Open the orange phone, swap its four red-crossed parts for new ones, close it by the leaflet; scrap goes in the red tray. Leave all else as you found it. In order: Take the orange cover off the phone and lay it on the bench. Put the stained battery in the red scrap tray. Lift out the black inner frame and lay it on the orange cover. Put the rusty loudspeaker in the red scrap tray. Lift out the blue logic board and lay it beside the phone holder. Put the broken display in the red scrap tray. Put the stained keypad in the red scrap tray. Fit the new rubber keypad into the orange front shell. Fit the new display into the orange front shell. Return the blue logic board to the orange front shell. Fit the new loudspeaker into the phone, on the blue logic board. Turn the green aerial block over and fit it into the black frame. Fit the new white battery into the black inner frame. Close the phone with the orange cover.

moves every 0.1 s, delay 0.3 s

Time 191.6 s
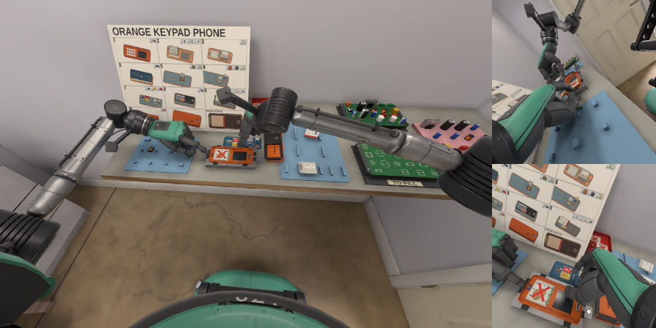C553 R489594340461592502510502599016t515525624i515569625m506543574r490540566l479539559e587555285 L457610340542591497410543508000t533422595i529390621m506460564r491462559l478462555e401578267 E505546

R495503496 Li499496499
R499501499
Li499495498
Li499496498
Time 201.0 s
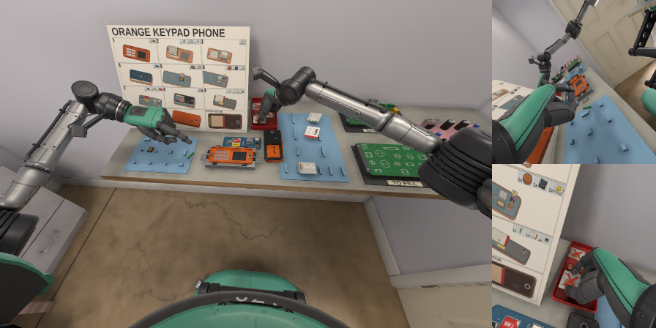C553 R512601377461592502510502599013t515527624i515567626m506544570r490541562l479540556e584553286 L444595341541591497409541508000t533422595i529390622m506460564r491462559l478462555e395572267 E505546

hold
hold
hold
hold
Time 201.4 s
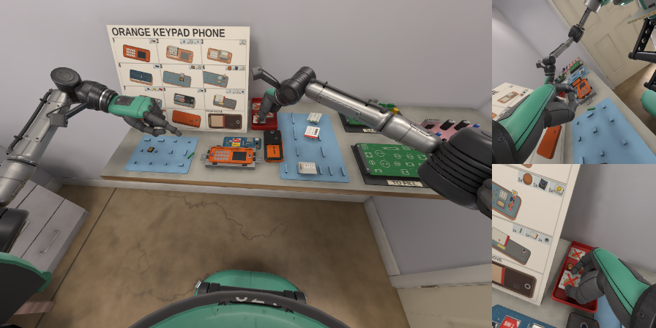C553 R512601377461592502510502599013t515527624i515567626m506544570r490541562l479540556e584553286 L441590341541591497409541508000t533422595i529390622m506460564r491462559l478462555e394570268 E505546

hold
R499499500
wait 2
R500499499
hold
R500500500
R500502500
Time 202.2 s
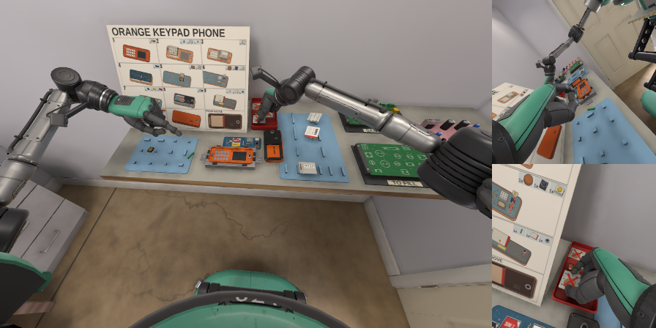C553 R512601377461592502510502599013t515527624i515567626m506544570r490541562l479540556e584553286 L441590341541591497409541508000t533422595i529390622m506460564r491462559l478462555e394570268 E505546

R500504499
R500504499
R500504500
R500504500
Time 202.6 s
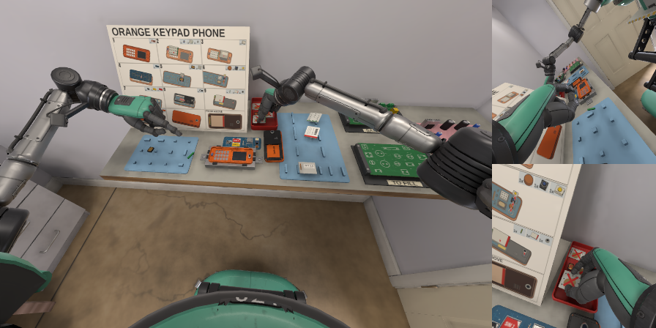C553 R512601377461592502510502599013t515527624i515567626m506544570r490541562l479540556e584554286 L441590341541591497409541508000t533422595i529390622m506460564r491462559l478462555e394570268 E505546

R500505500
R500505499
R500499499
hold
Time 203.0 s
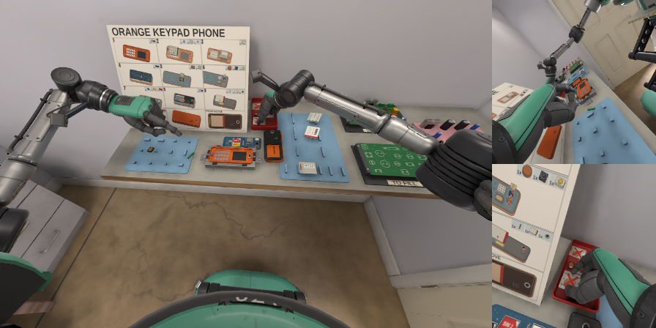C553 R512603377461592502510502599013t515527625i515566625m506544570r490541562l479540556e584555286 L441590342541591497409541508000t533422595i529390622m506460564r491462559l478462555e394570268 E505546

hold
hold
hold
hold
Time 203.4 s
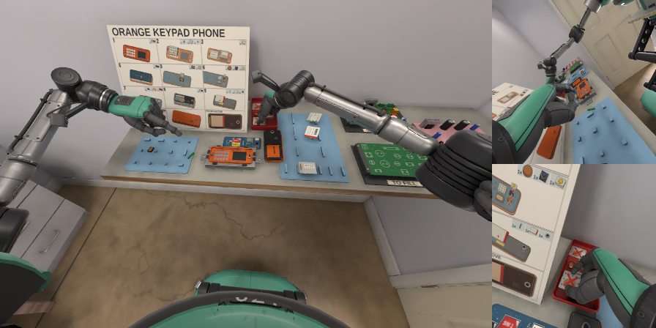C553 R512603377461592502510502599013t515527624i515566625m506544570r490541562l479540556e584555286 L441590341541591497409541508000t533422595i529390622m506460564r491462559l478462555e394570268 E505546

R500501500
R500502500500500501500
R500504500
R500500500500500500500
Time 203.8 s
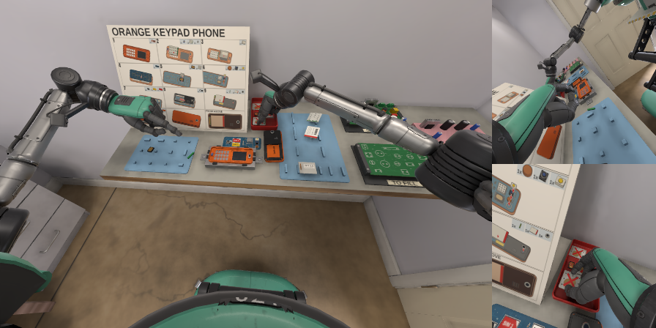C553 R512603377461592502510502599013t515527624i515566625m506544570r490541562l479540556e584555286 L441590341541591497409541508000t533422595i529390622m506460564r491462559l478462555e394570268 E505546

hold
hold
hold
hold
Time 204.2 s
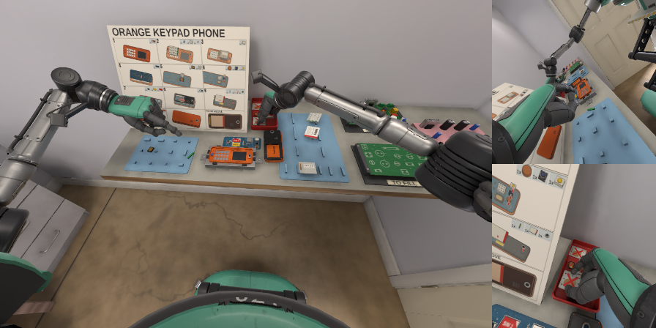C553 R512603377460592502510502599013t515527624i515566625m506544570r490541562l479540556e584555286 L441590341541591497409541508000t533422595i529390622m506460564r491462559l478462555e394570268 E505546

hold
Ri500498499
Rt500502499i500499499m500500501r500499501l500500501
Rt501500500i500501500m500500502r500500502l500500502
Rt500498500i500502500m500499503r500499503l500499503
Rm500499503r500500502
R500497500i500502500m500500502r500500502
R501494500501501500500m500501502r500500501
R503486499501503500500
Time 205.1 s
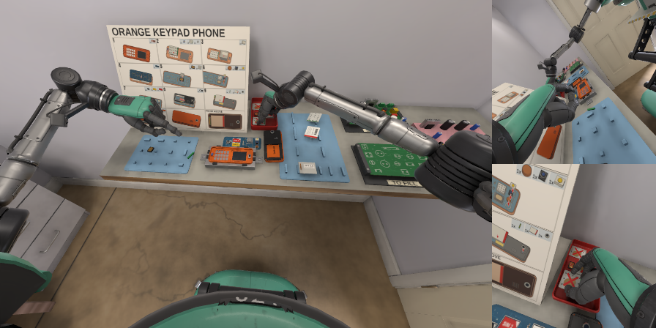C553 R512603377460592502510502599015t515526624i515568625m507543573r490540565l479539559e584555286 L441590341541591497409541508000t533422595i529390622m506460564r491462559l478462555e394570268 E505546

R507479498501506500500t500498500i499502500
R512475498501510500500t500497500
R517477498501514499500i500502500
R520483497501516499500
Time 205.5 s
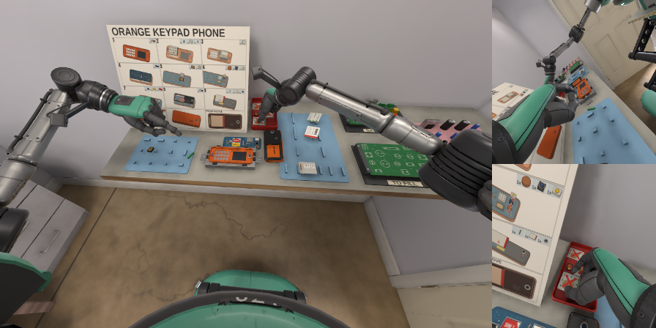C553 R513598377461592505515501599017t515525624i515570625m507544574r490541566l479539559e586553285 L441590341541591497409541508000t533422595i529390622m506460564r491462559l478462555e394570268 E505546

R522491497501518499500
R523496497502518498500
R523497497502518498500e506497497
R523498497501518499500e505497498
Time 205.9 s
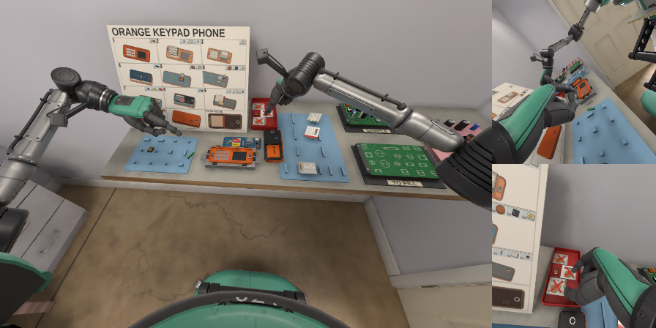C553 R522590376464592516538499593020t515522624i515571625m507544575r490541566l479539559e590552284 L441590341541591497409541508000t533422595i529390622m506460564r491462559l478462555e394570268 E505546

R523497497501518499500
R523498497501518498500
R523497497501518498500
R523498497501518498500
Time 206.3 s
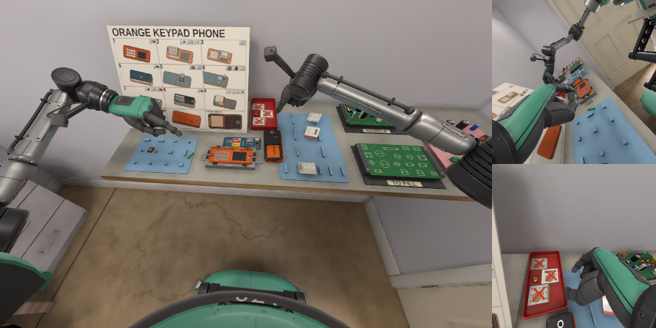C553 R534589375472592528564496577021t515522624i515571625m507544575r490541566l479539559e592551283 L441590341541591497409541508000t533422595i529390622m506460564r491462559l478462555e394570268 E505546

R523498497502519498500
R522498497502519498500
R522497497501518498500e497497503
R522497498501518498500e497496503
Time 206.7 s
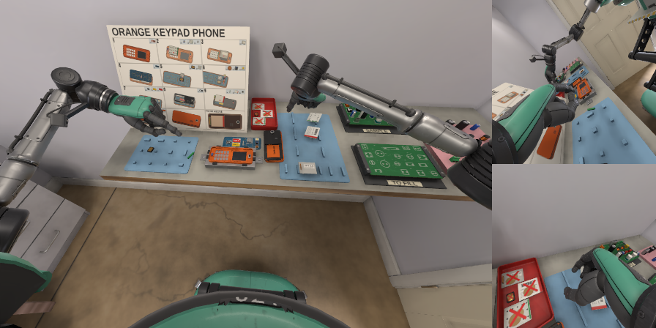C553 R543588375482592536580493559021t515522624i515571625m507544575r490541566l479539559e592552283 L441590341541591497409541508000t533422595i529390622m506460564r491462559l478462555e394570268 E505546

R523497498501518498500
R522498498500518498500
R522498498499518498500
R522498498499518498500
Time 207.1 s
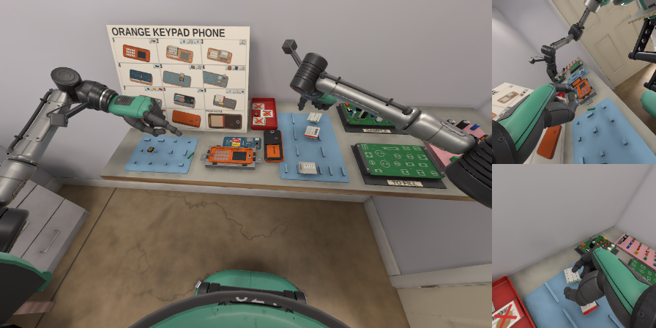C553 R553587374495591541593490535021t515522624i515571625m507544575r490541566l479539559e591551284 L441590341541591497409541508000t533422595i529390622m506460564r491462559l478462555e394570268 E505546

R523498498500518498500
R523498499500519497500
R522498499500519497500
R522498499500518498500
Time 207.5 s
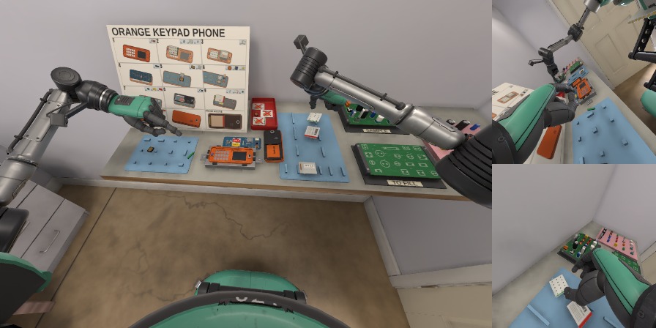C553 R564586373508591540599487509021t515522624i515571625m507544575r490541566l479539559e588551285 L441590341541591497409541508000t533422595i529390622m506460564r491462559l478462555e394570268 E505546

R523498499500518498500e490494506
R524498498500518498500
R523498499500518498500
R521498499500517498500
